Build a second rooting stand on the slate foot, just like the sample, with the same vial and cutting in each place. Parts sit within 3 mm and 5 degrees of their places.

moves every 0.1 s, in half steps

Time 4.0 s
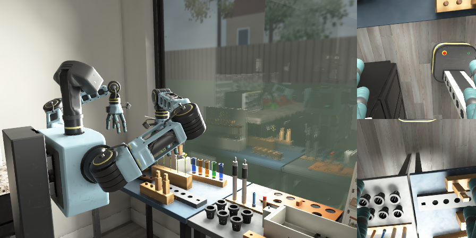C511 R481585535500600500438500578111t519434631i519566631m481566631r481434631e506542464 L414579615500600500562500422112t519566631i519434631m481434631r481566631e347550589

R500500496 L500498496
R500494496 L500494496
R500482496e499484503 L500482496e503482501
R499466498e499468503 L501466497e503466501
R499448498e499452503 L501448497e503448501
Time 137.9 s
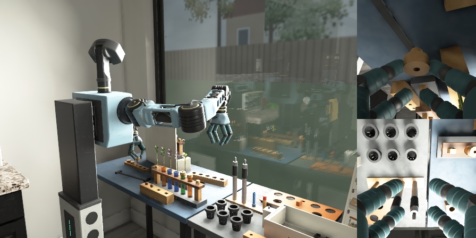C511 R544584562500600500429500570028t518477631i519522631m481522631r481478631e510545495 L434637673524587457588500548022t518519631i519481631m481488629r481511628e354553687

L542466353i500506499m500498501r500502501
L550466355497498499500t500497499i500505499m500497501r500503501e554494513
L561466362i500504499m500497501r500503501e576494516
L570466368t500498500m500497501r500503501e597494514
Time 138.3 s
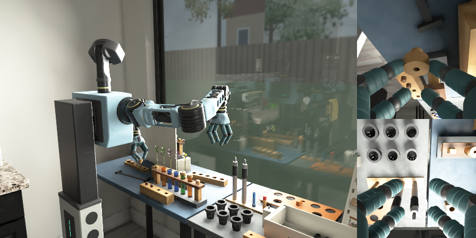C511 R544584562500600500429500570028t518477631i519522631m481522631r481478631e510545495 L442632651524587457587500549023t518519631i519480631m481486630r481514630e360552689

L583466377e620492509
L594466383m500499500r500501500
L604466391t500497499
L610468397t500498499i500504499m500499500r500501500
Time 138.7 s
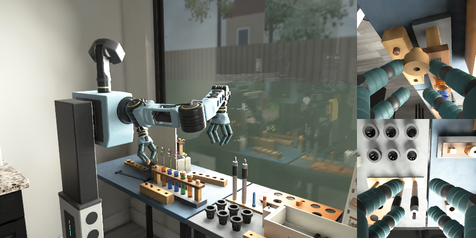C511 R544584562500600500429500570028t518477631i519522631m481522631r481478631e510545495 L456627632524587457587501549024t518520631i519480631m481484630r481515630e380551690

L612466400499498498500i500503499
L613466402
L616466403t500496499i500506499m500502500r500498500
L617468404t500495499i500508498m500504499r500496499
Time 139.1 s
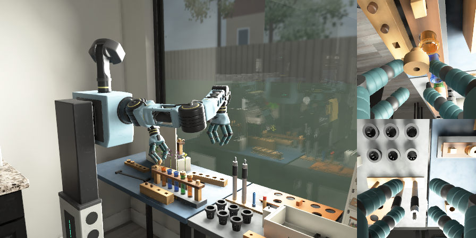C511 R544584562500600500429500570028t518477631i519522631m481522631r481478631e510545495 L472623619523587457587501549024t518520631i519480631m481484630r481516630e402552684

L614476407i500509498m500504499r500496499
L604488413501498497500i500508497m500502499e603504423
L579516434t500497499i500506498m500499500r500501500
L552538455i500504499m500497501r500502501
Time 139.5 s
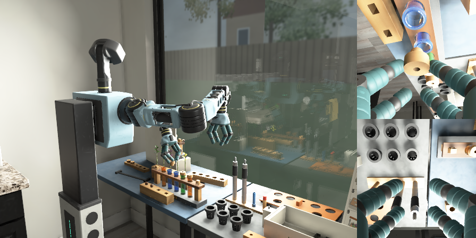C511 R545585562500600500429500570028t518477631i519522631m481522631r481478631e510545495 L491620603524587457587501549023t518520631i519480631m481487629r481513629e419553672

L526538477t500498499i500503499r500503501
L509526492m500497501r500503501
hold
Lt500497500i500505499m500501500r500500499
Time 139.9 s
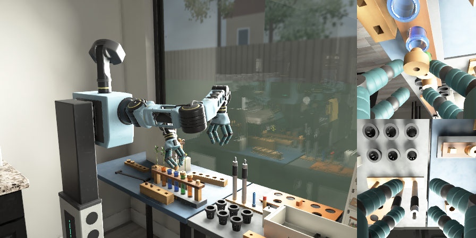C511 R544584562500600500429500570028t518477631i519522631m481522631r481478631e510545495 L495625600524587457587500550024t518520631i519480631m481484630r481516630e423556669

Lt500496499i500507498m500503499r500497499
Lt500495499i500508498m500504499r500496499
Lm500502499r500498500
L498504501498500501500t500497499i500506498m500500499
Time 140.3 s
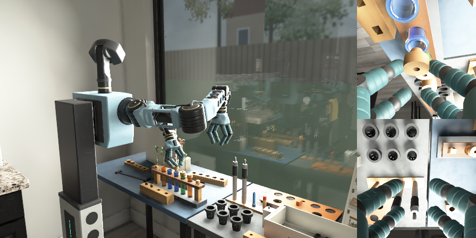C511 R544584562500600500429499570028t518477631i519522631m481522631r481478631e510545495 L495625600525587457587500550023t518519631i519480631m481487630r481513629e423556669

L498510501i500505498m500498500r500502500
L498518501t500498499i500504499m500497501r500503501
L497524499
L497528499t500497499i500506498m500500501r500500501
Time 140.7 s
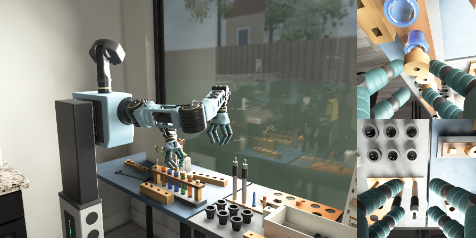C511 R544584562500600500429499570028t518477631i519522631m481522631r481478631e510545495 L495628600524587456587501550023t518520631i519480631m481485630r481515630e423558668

L496524500t500495499i500508498m500503499r500497499
Li500509498m500504499
Li500508498m500503499
Lt500496499i500507498m500501500
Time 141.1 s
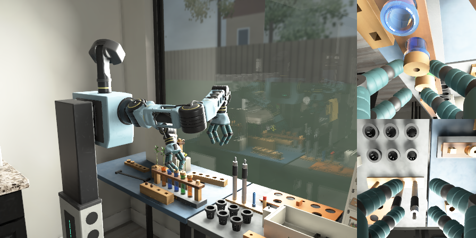C511 R544584562500600500429499570028t518477631i519522631m481522631r481478631e510545495 L495631600524587456587501550023t518519631i519480631m481487629r481512629e423559668

Lt500497499i500505498m500498500r500501500
Li500504499m500497501r500503501
Lt500498500i500503500r500502501
Lt500499500i500501500m500501500r500499500
Lt500501500i500499500m500501499r500499499
Lt500503500i500497500m500499500r500502500
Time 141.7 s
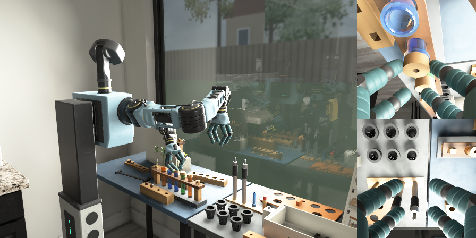C511 R544584562500600500429499570028t518477631i519522631m481522631r481478631e510545495 L495631600524587457587501550025t518520631i519479631m481486630r481513630e423559668

Lt500505500i500495500m500496500r500505500
Lt500506500i500495500m500491501r500510501
Lt500503500i500497500m500491501r500509501
Lm500493501r500507501
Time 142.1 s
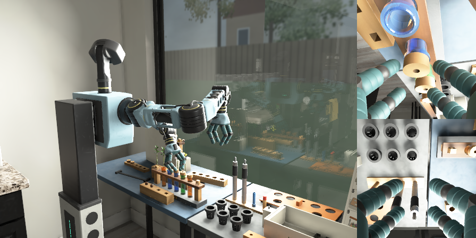C511 R544584562500600500429499570028t518477631i519522631m481522631r481478631e510545495 L495631600524587457587501550035t518526631i519474632m481478630r481522630e423559668

L498496501t500502500i500498500m500493501r500506501
L498484501
L497470502
L485448510500496500500r500502500
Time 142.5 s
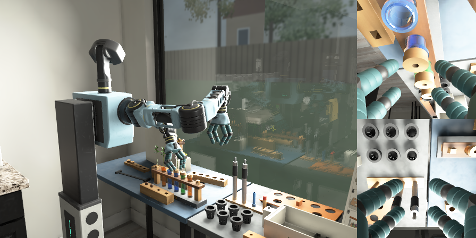C511 R544584562500600500429499570028t518477631i519522631m481522631r481478631e510545495 L495628601524587457587501550039t518528631i519473632m481473631r481526631e423558668

L471436521500492500500
L443450545500488500500
L416478565500488500500
L396504582498488501500
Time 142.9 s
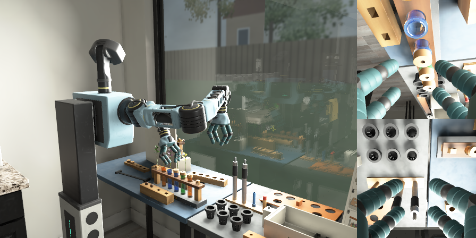C511 R544584562500600501429499570028t518477631i519522631m481522631r481478631e510545495 L486622608527587458583500555039t518528631i519472632m481473631r481527631e416552675

L389520590498488501500
L385528592498488501500e379494563
L382530591500488500500e371494554
L382530591500488500500e366496542
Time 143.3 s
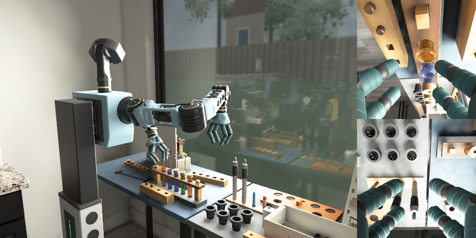C511 R544584562500600500429499570028t518477631i519522631m481522631r481478631e510544495 L471625621530586460580500560039t518528631i519472632m481473631r481527631e397551686

L382530591501488502500e358500533
L385530594501486502500e355500521
L386532596501486502500e354496509
L392532602501488502500
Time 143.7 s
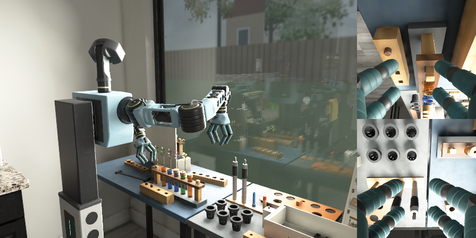C511 R544584562500600500429499570028t518477631i519522631m481522631r481478631e510545495 L451630638534587463574500567039t518528631i519472632m481473631r481528631e374551690

L398532607498488501500
L407532615498488501500
L417534623501486502500
L429534630501486502500
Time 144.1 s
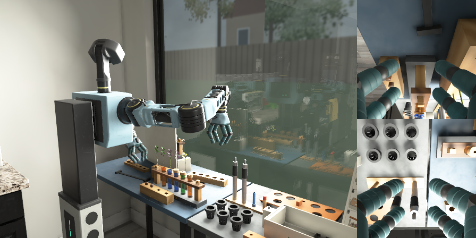C511 R544584562500600501429499570028t518477631i519522631m481522631r481478631e510545495 L437635656536586465570500572039t518528631i519472632m481473631r481528631e353551687

L439532636501486502500
L447532637500486500500
L453532639500486500500
L458530640503486501500
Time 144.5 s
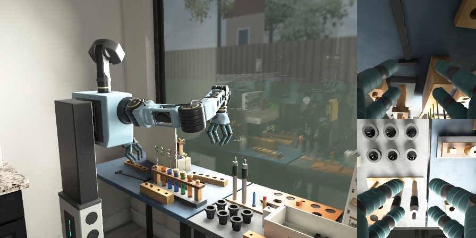C511 R544584562500600500429499570028t518477631i519522631m481522631r481478631e510545495 L430640675538586467565501576039t518528631i519472632m481473631r481528631e345552684

L458530640503488501500
L460528642503488501500e516506506
L458530640502486499500e529510512
L461528641502486499500e536514512
